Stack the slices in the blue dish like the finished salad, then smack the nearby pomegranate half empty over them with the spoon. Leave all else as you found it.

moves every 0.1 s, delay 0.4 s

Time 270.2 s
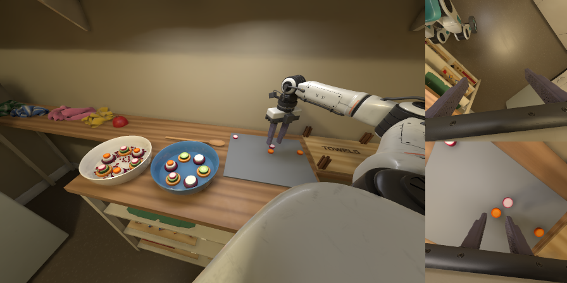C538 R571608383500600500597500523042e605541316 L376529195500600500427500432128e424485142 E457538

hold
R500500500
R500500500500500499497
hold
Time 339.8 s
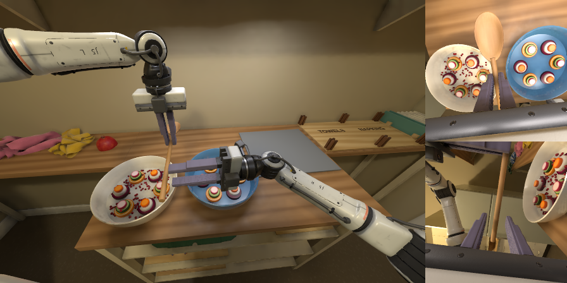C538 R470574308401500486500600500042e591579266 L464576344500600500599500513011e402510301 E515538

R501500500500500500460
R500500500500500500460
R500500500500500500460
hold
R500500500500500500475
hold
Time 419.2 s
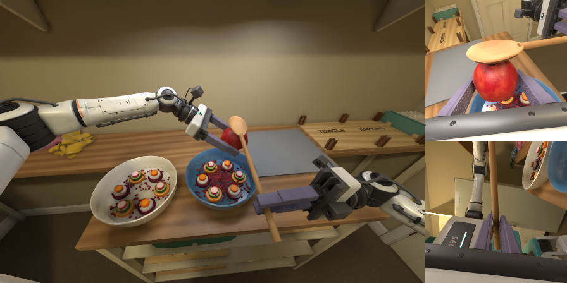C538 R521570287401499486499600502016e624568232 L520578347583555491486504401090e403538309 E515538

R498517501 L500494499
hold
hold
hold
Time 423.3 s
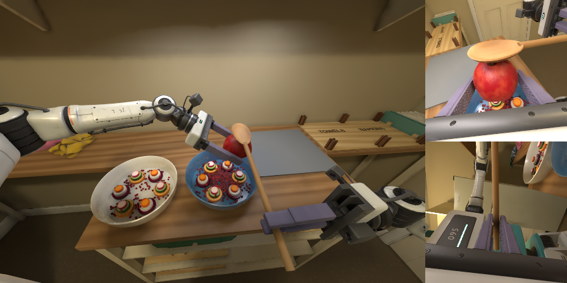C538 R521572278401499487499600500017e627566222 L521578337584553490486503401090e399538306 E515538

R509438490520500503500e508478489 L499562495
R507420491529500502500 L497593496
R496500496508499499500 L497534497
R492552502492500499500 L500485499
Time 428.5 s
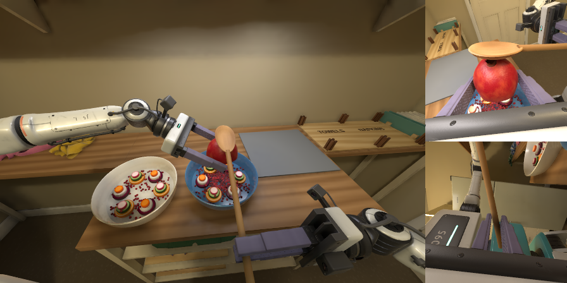C538 R508570269401499489498600501016e626567222 L508579329587549491486505401090e385541296 E515538

hold
hold
L500500500
R498481498504499500500 L500508500500500501500
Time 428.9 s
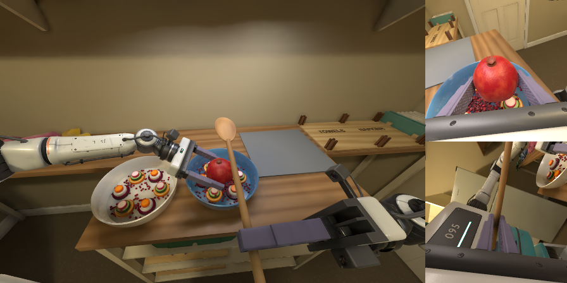C538 R507564268401500489498599517011e627565223 L508596328588547490486505401090e386549296 E515538

R493442494512498501500 L500526500
R493458495505497501500 L499505500500500501500
R499543505480499498500e496511502 L497434501
R505594510466500497500e492527495 L496397501
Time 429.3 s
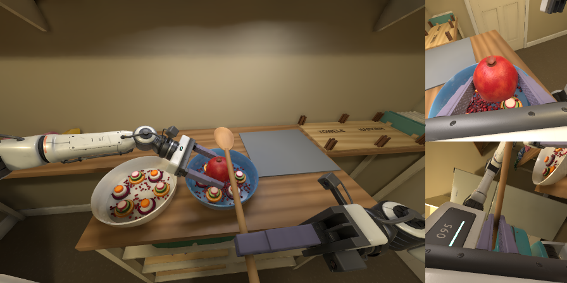C538 R507566268401500489498599515011e627566222 L508595328588547490486505401090e386548296 E515538

R503519501493500500500e498506498 L496481500
R497419495525501501500e508474506 L497581502
R492446498515501498500e505480509 L494558501
R491551504481500496500e494514504 L494453501
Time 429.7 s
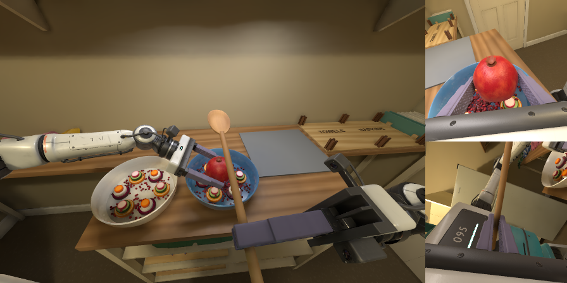C538 R506561268401501486499599511011e627564226 L508588329588547490487505401090e386545295 E515538

R496583506471500497500e490527501 L496415501
R503496500501500500500e500499500 L497505501
R507411497529500502500e510469503 L497591504
R501450498e506482503 L496573500
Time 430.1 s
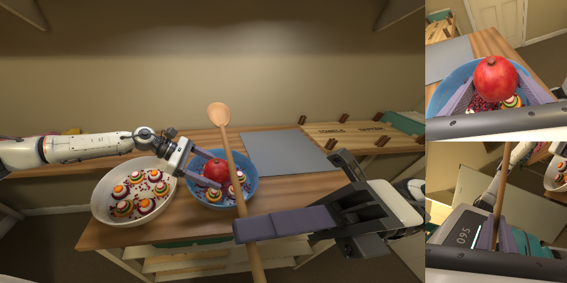C538 R505553268401501486499598520011e628562227 L506596329588546490486504401090e386549294 E515538

R493535501497500499500e495514501 L497506499
R494552502490500500500e493522499 L500480499
R497523500e497509499 L500490499
Re500499501
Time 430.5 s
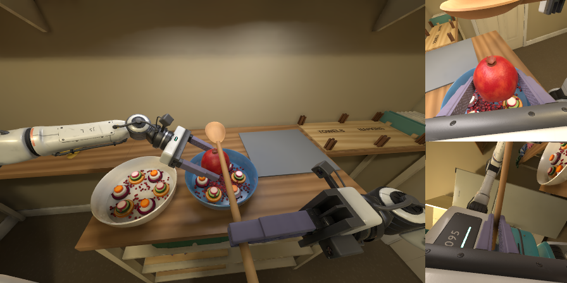C538 R505554270401501486498598520011e627563228 L504595330587548490486505401090e385548295 E515538

R500500500
R501497500 L500502500
R500465498507501502500 L500516500
R499432495513502503500 L500529500500500499500
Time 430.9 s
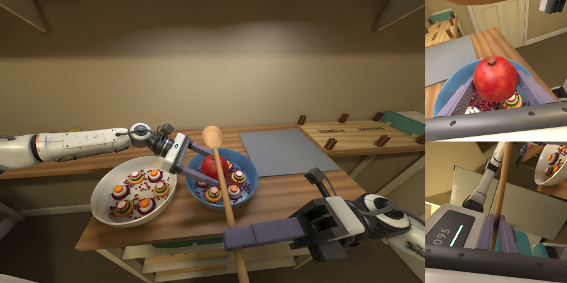C538 R503566270401500486498599515011e625568229 L503595330587549490486505401090e384547294 E515538

R499488499496502500500 L499479501
R500579509470501497500e494522494 L497405503e492462495
R501576508473500499500 L497421502
R499474499509500501500 L498526502
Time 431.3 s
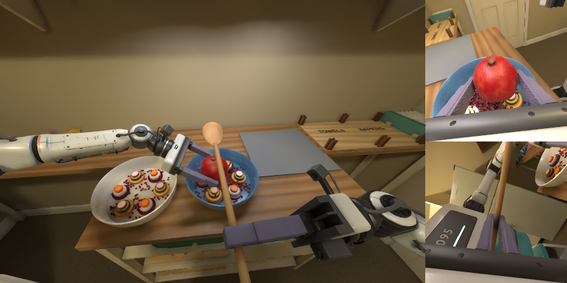C538 R503560270401500487497598520011e625566229 L503598330587548490486505401090e385549294 E515538

R496413496526501500500 L497588504
R494486502502500497500 L495517503e498506498
R495586510469500495500 L496414503e493466496
R500549505482500498500 L498448502e496477498
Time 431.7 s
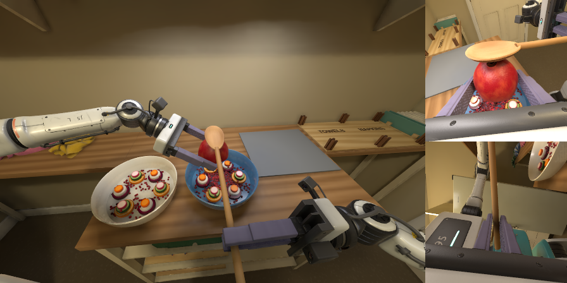C538 R502572272401497488497600501017e624570228 L502577331586549491486505401090e382540293 E515538

R503438497520500502500 L499561502e506522504
R500420499528501502500 L497593503e508536505
R496501500507499500500 L496534501e502514500
R497552502492500499500 L499484499e497494498
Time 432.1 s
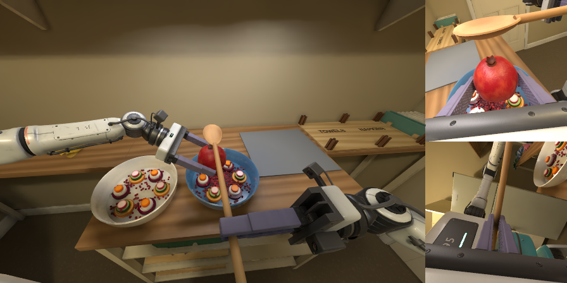C538 R501570274401500489500600501016e624569231 L501579333588547490487505401090e383542293 E515538

R499537500493500500500 L500483499e497489499
R499511500 Le499496500
hold
R500499500
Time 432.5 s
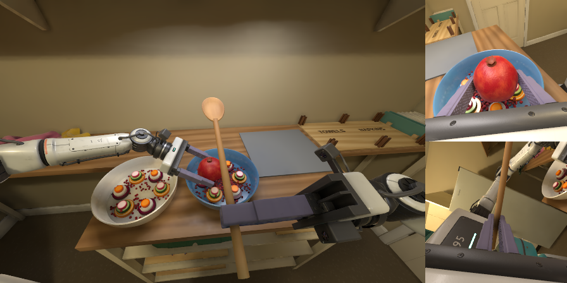C538 R501557273401500488498597522011e625566232 L501600334588546490486505401090e385550294 E515538

hold
R500495500501500500500 L500502499
R497462497508500501500 L500517500
R494435493512500501500e504473514 L500526500
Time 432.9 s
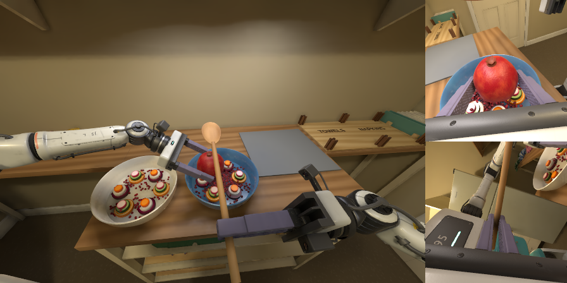C538 R500566274401499488498599516011e623569231 L500595334587547490486505401090e384547294 E515538

R497499500492500498500e500493504 L499470502
R502590512466500497500 L498397504
R504560508479500500500 L498437503501500502500
R501450498517500502500 L499550503
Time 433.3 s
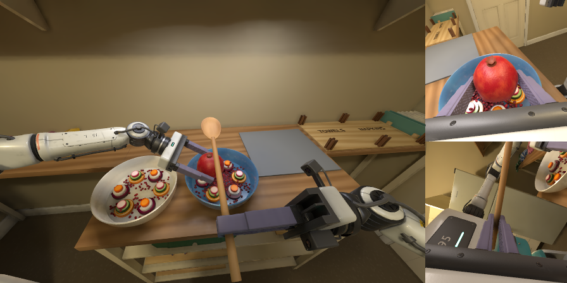C538 R500558273401499488497598521011e624567233 L500598334587548490486505401090e384548294 E515538

R496424499524501500500 L498577504
R494517505493500497500e498500505 L496485504e499494499
R498587511470500496500e490526498 L498412504e495465498
R504516503494500500500e498504500 L500484503e501492502
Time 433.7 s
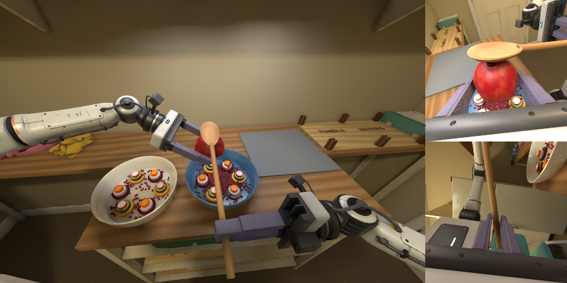C538 R499571275401497487497600501016e621572233 L499578335586550491486506401090e382541294 E515538

R507416498527501503500 L500586505e510533507
R501445500 L497578503
R495533502498500498500 L498509499
R496553502491500499500 L500480498
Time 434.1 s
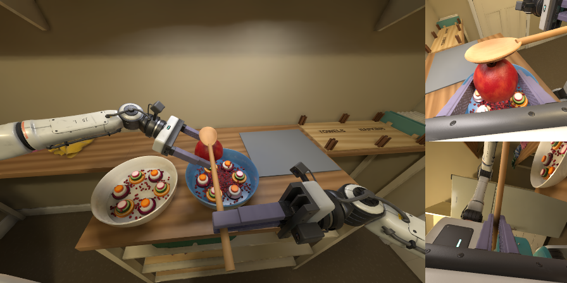C538 R498571277401499487499600500017e621571236 L498578337587549491487505401090e383541294 E515538

R498524499495500500500 L500490499
R499504500
hold
R500497500502499500500 L500502500
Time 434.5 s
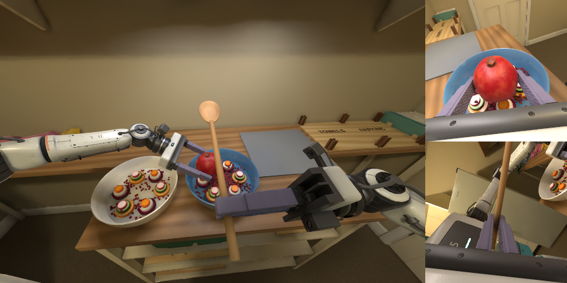C538 R499560278401501488498598520011e623567236 L499598338588547491487505401090e386549295 E515538

R499466497508500501500 L500516500500500502500
R497433494513501502500 L500529500501500505500
R499492500494500499500 L500475502
R504587512466500496500e498511497 L500398505e495459498
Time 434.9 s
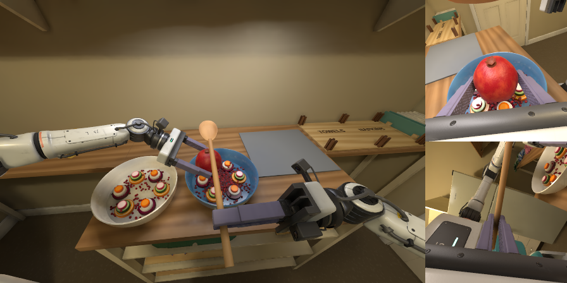C538 R498566278401500488498599515011e622570236 L498595338587548491486505401090e385548295 E515538

R506561510478500499500e494522494 L499436504
R503447501518501502500e501493503 L501552503
R498431500522501501500e505477509 L500571504
R496531506488500496500 L498472505
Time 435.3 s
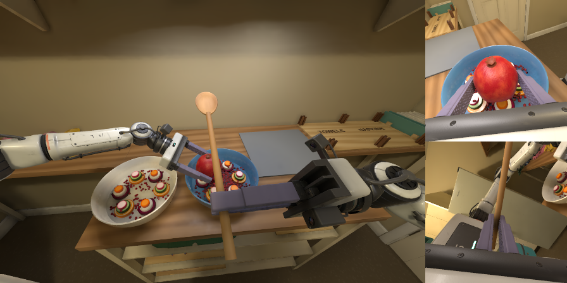C538 R498555277401502488500598520011e623565238 L499596338586551491486506401090e386547295 E515538

R500581510471500496500 L499419505
R507495502501500501500 L502505503
R508414499529501503500 L502591505e510533507
R500462500518500500500 L498566502e506525503
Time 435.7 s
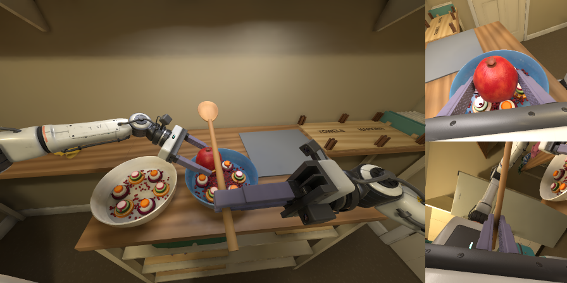C538 R499553279401500488497598520011e623565239 L499596340586551490486505401090e387546296 E515538

R495542502496500499500 L499499499e499500499
R497549501491500500500 L500480499e497488499
R499519500 Le499495500
hold
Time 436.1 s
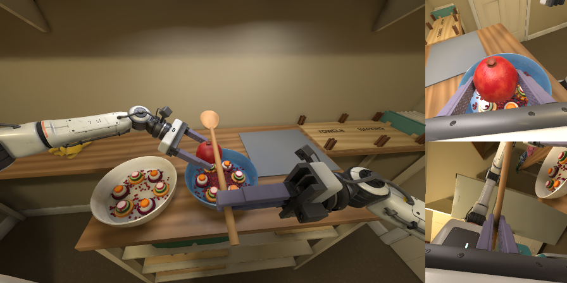C538 R500553282401499488497598521011e622565239 L499596343585552491486506401090e388547298 E515538

L500501500500500500500
L501500499
hold
R499493500502500500500 L499503500
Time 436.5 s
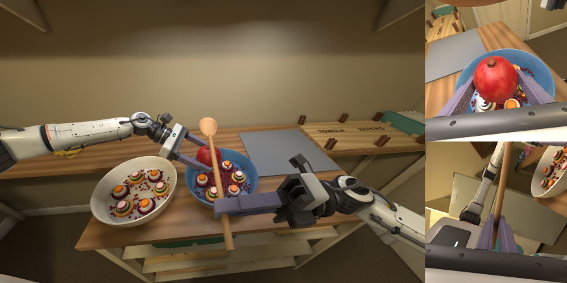C538 R499566283401499488497599516011e620571238 L498595343585552491486506401090e388546298 E515538

R497457497509501501500 L499519500500500501500
R495437494511501502500 L500523500
R500511502488501499500 L501460502
R507595513464501497500e493528489 L501393505
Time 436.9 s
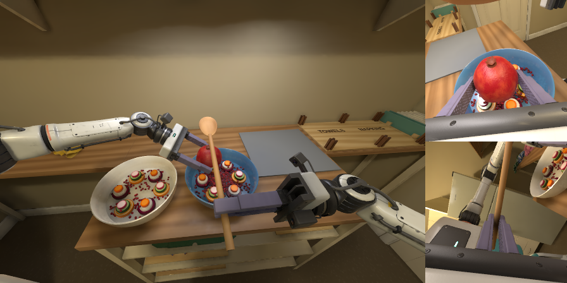C538 R499566283401500488498599516011e620570239 L498595343585552491486506401090e388546298 E515538

R508539507486500500500 L502458505
R502426497525500502500 L504575504e510529507
R498453501514501499500 L501552504e505519504
R500564509477500495500 L499439504
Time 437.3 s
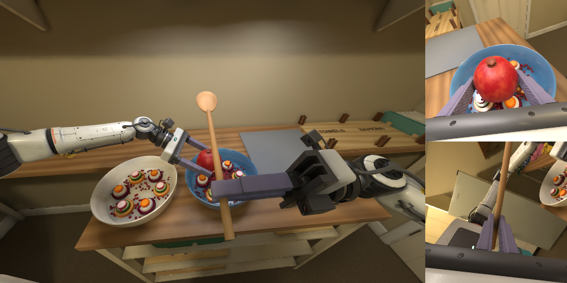C538 R498556282401501490500599516011e622566240 L499593343585552491486506401090e388545298 E515538

R506563508478500497500 L502434503
R507453499516500503500 L505547503
R503432500522501502500 L503571505
R498533506487500497500e497503500 L500471504e501488501
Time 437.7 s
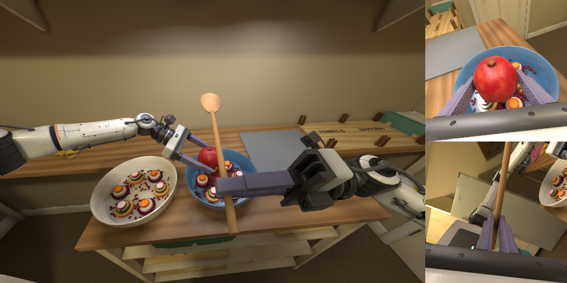C538 R500554284401500489498598519011e622565240 L500594345585551491486505401090e391546299 E515538

R501574508474500497500 L502424503
R510481499507499502500 L505519502
R511418498528500502500 L504594503
R500479500513500499500 L499556501e505524502
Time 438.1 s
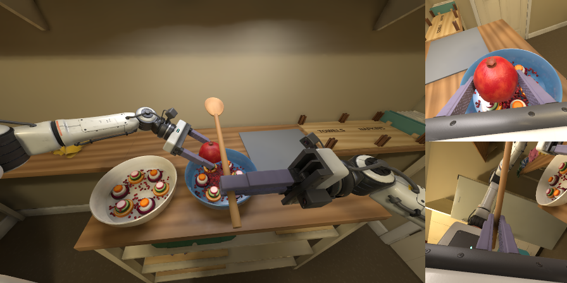C538 R502553286401500490497598520011e622565240 L501595347585552491486505401090e392546300 E515538

R494549502493500499500 L499493499
R497545501491500500500 L500481499
hold
hold
